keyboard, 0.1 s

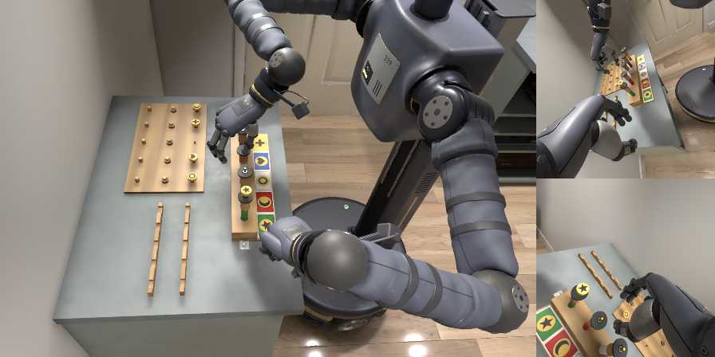R -23 656 605, -6 100 -4, -90 -7 -44, 38, tips 15 20 124, 24 73 125, 6 74 125, -10 40 66, -21 39 59. L 89 624 330, 0 100 0, 41 0 -91, 31, tips 15 -24 124, 24 -70 125, 6 -70 125, -10 -40 66, -21 -39 60. Base. Camera 829, 6 77 63, 100 -8 0

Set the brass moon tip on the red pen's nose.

R> a8 w23 x1 L> x1
